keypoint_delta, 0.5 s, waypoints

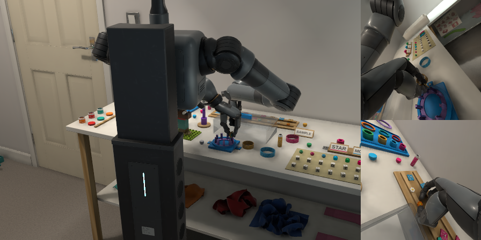R 238 710 1773, -1 100 1, -7 -1 100, 7, tips 17 30 108, 25 63 109, 6 44 75, -13 40 66. L 191 656 1453, 10 100 -1, -95 10 28, 0, tips 17 -34 124, 24 -54 125, 6 -45 64, -14 -43 56. Base. Camera 725, -1 38 93, 100 3 0

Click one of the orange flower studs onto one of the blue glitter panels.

R500500500500500504501500495t500500500i500495500m500500500r500500500 L501509500499500501499500501t503489497i499512495m500500500r500500500 B500500500
